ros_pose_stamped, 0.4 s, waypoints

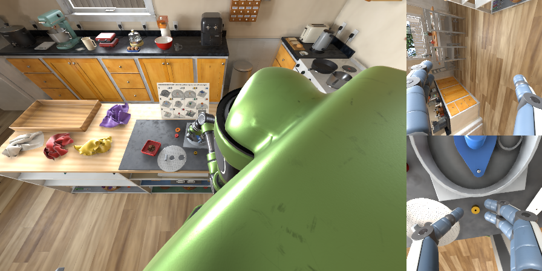R 414 -435 123, 0 -1 -100, -87 -50 1, 33, tips 0 -25 146, 12 25 146, -12 24 147. L 408 408 266, 71 41 -57, -49 -28 -82, 126, tips 0 75 145, 12 -74 147, -12 -74 147. Base. Head -54 56. Camera 74 -58 922, 33 -45 -83, -81 -59 0
right_pose: {position: {x: 0.4138, y: -0.4351, z: 0.1234}, orientation: {x: 0.866, y: -0.500, z: 0.000, w: 0.004}}
right_gripper: {position: 0.0327}
right_thumb: {thumb_x: 0.0000, thumb_y: -0.0254, thumb_z: 0.1455}
right_index: {index_x: 0.0115, index_y: 0.0247, index_z: 0.1463}
right_middle: {middle_x: -0.0115, middle_y: 0.0242, middle_z: 0.1465}
left_pose: {position: {x: 0.4080, y: 0.4080, z: 0.2664}, orientation: {x: -0.767, y: 0.443, z: -0.231, w: 0.402}}
left_gripper: {position: 0.1261}
left_thumb: {thumb_x: 0.0000, thumb_y: 0.0752, thumb_z: 0.1454}
left_index: {index_x: 0.0115, index_y: -0.0741, index_z: 0.1465}
left_middle: {middle_x: -0.0115, middle_y: -0.0741, middle_z: 0.1465}
base: {forward: 0.0000, left: 0.0000, turn_left: 0.000}
head: {pan: -0.938, tilt: 0.974}

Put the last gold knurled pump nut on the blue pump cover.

right_pose: {position: {x: 0.3902, y: -0.3901, z: 0.0668}, orientation: {x: 0.918, y: -0.397, z: -0.002, w: 0.000}}
right_gripper: {position: 0.0330}
right_thumb: {thumb_x: 0.0000, thumb_y: -0.0256, thumb_z: 0.1456}
right_index: {index_x: 0.0115, index_y: 0.0245, index_z: 0.1462}
right_middle: {middle_x: -0.0115, middle_y: 0.0243, middle_z: 0.1465}
left_pose: {position: {x: 0.4081, y: 0.4082, z: 0.2663}, orientation: {x: -0.767, y: 0.443, z: -0.231, w: 0.402}}
base: {forward: 0.0001, left: 0.0001, turn_left: 0.000}
